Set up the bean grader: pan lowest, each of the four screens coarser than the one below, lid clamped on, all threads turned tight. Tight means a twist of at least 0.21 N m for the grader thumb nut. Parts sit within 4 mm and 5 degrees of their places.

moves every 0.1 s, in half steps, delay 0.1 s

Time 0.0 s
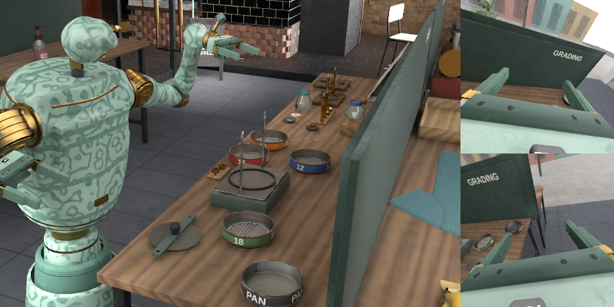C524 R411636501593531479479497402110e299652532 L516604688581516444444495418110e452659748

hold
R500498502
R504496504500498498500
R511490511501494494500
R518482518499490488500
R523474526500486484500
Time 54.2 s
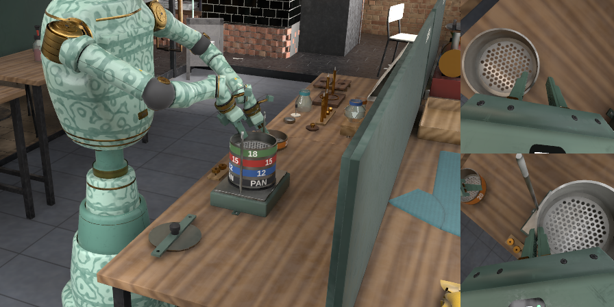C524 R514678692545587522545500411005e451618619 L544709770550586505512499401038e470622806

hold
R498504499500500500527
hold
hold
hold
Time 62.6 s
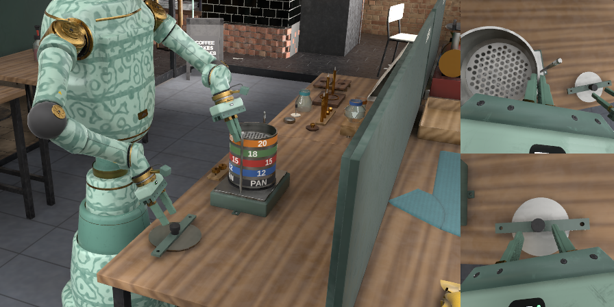C524 R458710604549587490479500402058e388620568 L510668659536587466432500427005e490636748

hold
hold
R502504499 L498484499
R509516496 L498460499
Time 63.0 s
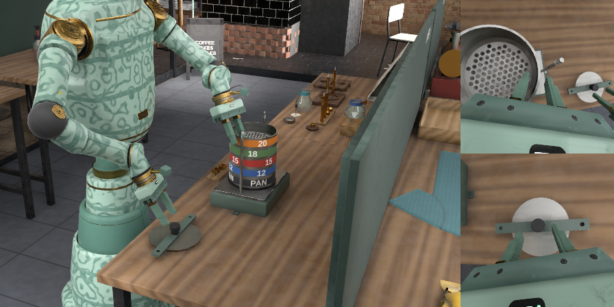C524 R458710604549587490479500402058e388620568 L510669659536587467432500427032e490636748

R514524495 L496442515500498500500
R516528496 L492440543500494500500
R514526495500498500500 L485456575500492500503
R513524497 L479482598500490500500
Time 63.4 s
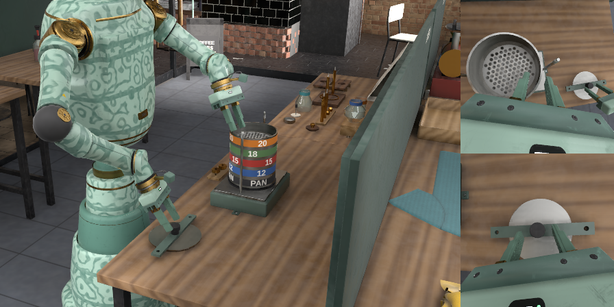C524 R461715603549587490479500402058e391623569 L509658665537587467434500425032e492633750

R509518496500498500460 L478508610500488500507
R504508499500500500460 L479526613500488500500
R501500498500500500460 L485540608502488501503
R500498500500500500490 L491554601501486502500e452502605
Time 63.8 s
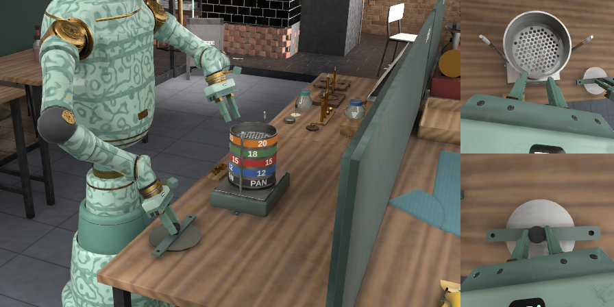C524 R462718603549587490480500402031e393625571 L505660687540586470440500420042e490632770

R500500500500500500490 L497568595499486502504e444500597
R500498500500500500490 L501578587500488500500
R500486500 L502580584502490501500
R500464500 L500580583502488501500
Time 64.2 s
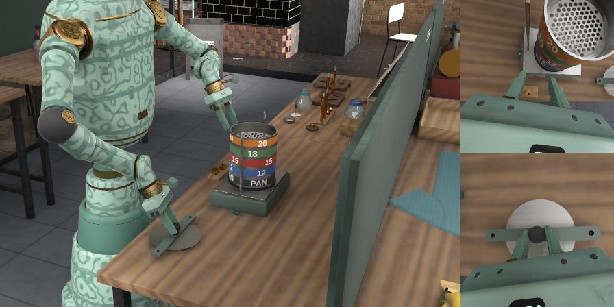C524 R462718603549587490480500402031e393624571 L504674706542587474447500415046e479631790

R500446500 L493576585500488500500
R499442502 L486572589500488500500
R499456502 L483566591500490500503
L483562591501490498500
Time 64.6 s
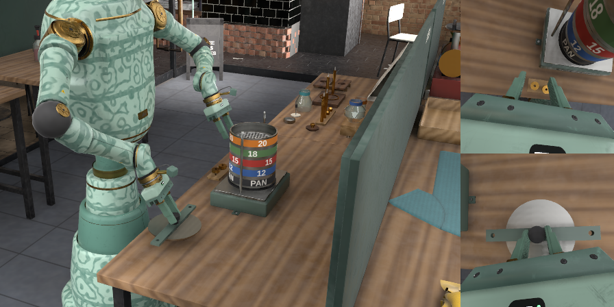C524 R462708603549587490480500402031e391620568 L503690724544587478455500411046e470626804

L484554579500490500500
L487542561500492500500
L494526538
L497512518502498501500
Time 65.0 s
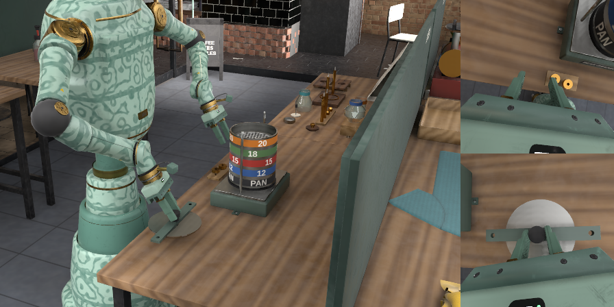C524 R462707603549587490480500402031e391619568 L500701739546587480460500408049e464619812

hold
hold
hold
R498496501
L501498498
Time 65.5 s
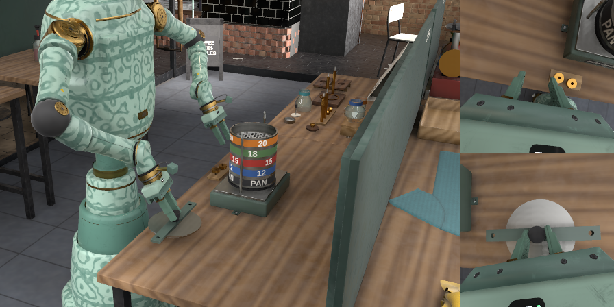C524 R462707603549587490480500402031e391619568 L500701740546587481461500408049e464619812

hold
hold
L498500499
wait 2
R503474505
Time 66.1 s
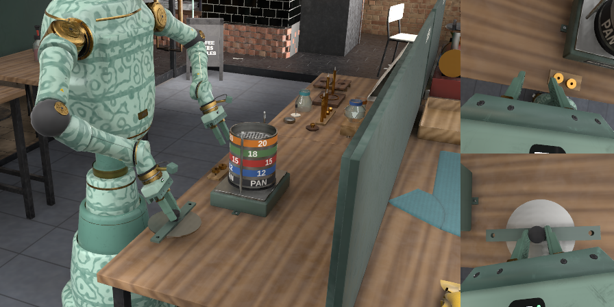C524 R462707603549587490480500402031e391619568 L500701739546587481461500408049e464619812

R506448514e507476491
R518426534
R525418551
R532414563
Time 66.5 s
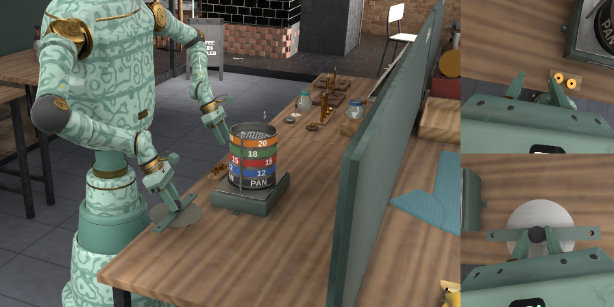C524 R464698606549587490480500402031e392615566 L500701739546587481461500408049e464619812

R535414568
R535414570
R535414570500502500500
R535414570
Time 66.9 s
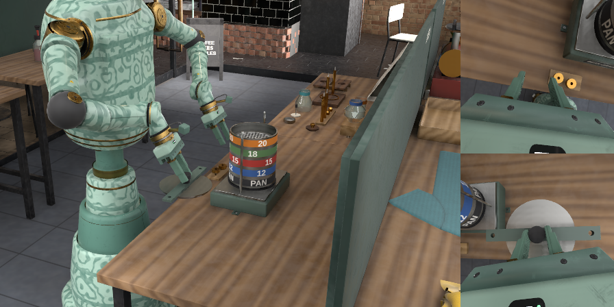C524 R471681619549587490480500402031e403613568 L500701739546587481461500408049e464619812

R535414570
R537414570
R537414568
R537416570
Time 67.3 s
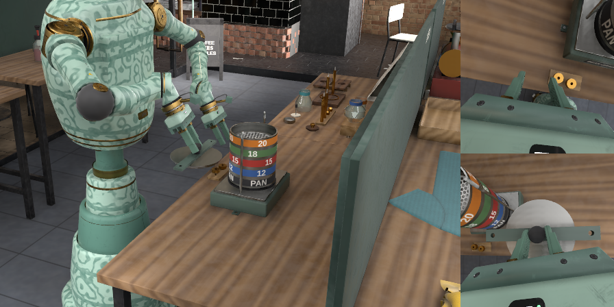C524 R478663633548587489479499402031e420609574 L500701739546587481461500408049e464619812

R540420573
R545430577
R553440579
R561456579
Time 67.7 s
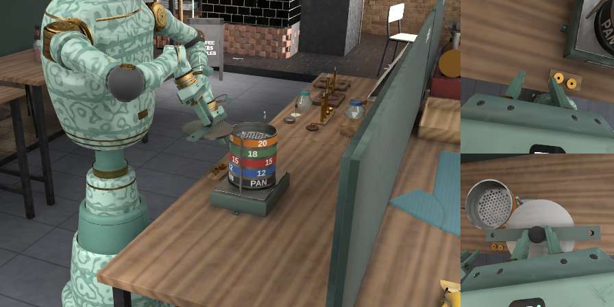C524 R487647648548587489479499402031e437599585 L500701739546587481461500408049e464619812

R569472581501502498500
R573490580
R576502577
R571514567
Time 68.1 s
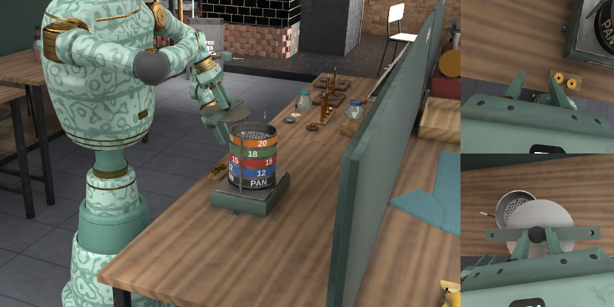C524 R501642665548587488478499402031e451594603 L500701739546587481461500408049e464619812

R559522556
R537530533
R517532515
R506520502
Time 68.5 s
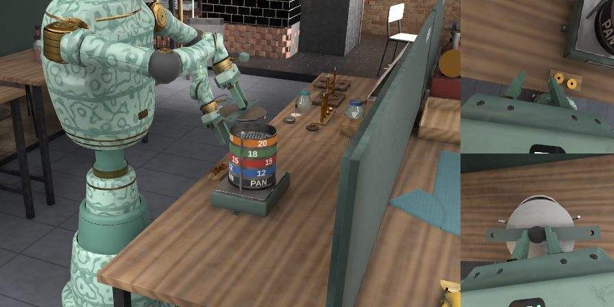C524 R513646677548587488478499402031e456598617 L500701739546587481461500408049e464619812

R501508498
hold
hold
R515500492502500499500
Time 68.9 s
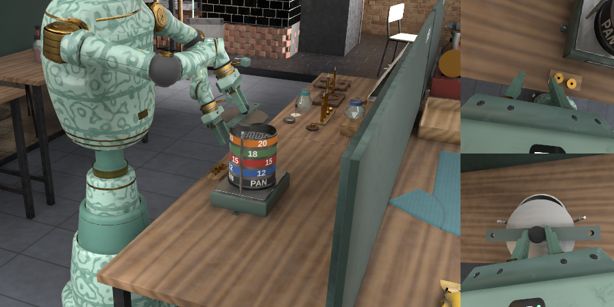C524 R514649677549587489478499402031e456600618 L500701739546587481461500408049e464619812

R531504484
R536506481
R533506484502500499500
R519510491
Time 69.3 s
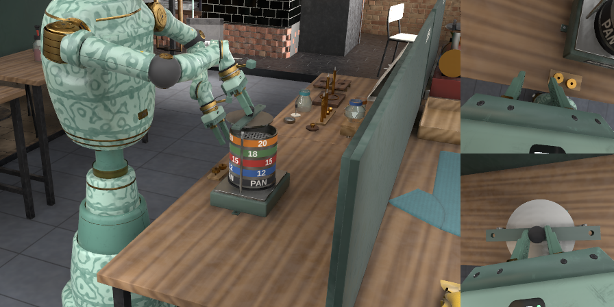C524 R519650675549587489478500402031e456601618 L500701739546587481461500408049e464619812

R505514495
R500514500
R500514500
R498508499
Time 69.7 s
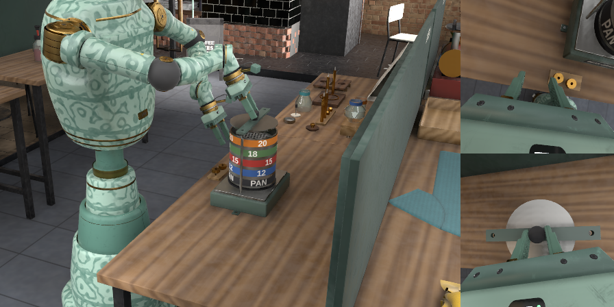C524 R522653673549586490478502402031e455603618 L500701739546587481461500408049e464619812

R498502499
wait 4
R498496501
hold
hold
R498496499
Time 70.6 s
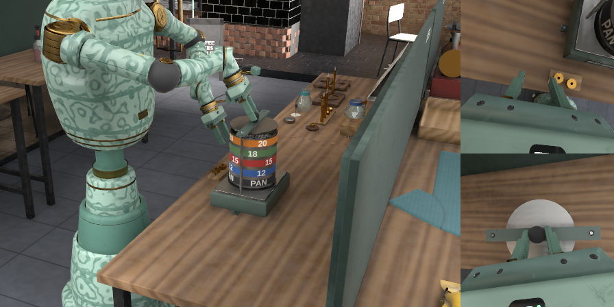C524 R522655673549586490478502402031e455604618 L500701739546587481461500408049e464619812

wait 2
R498510499
R498522499
R498526499
R498520499
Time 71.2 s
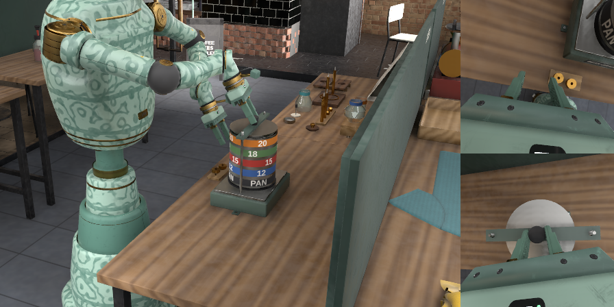C524 R522658673549586491478502402031e455605618 L500701739546587481461500408049e464619812

hold
hold
hold
R498504499502500501527
hold
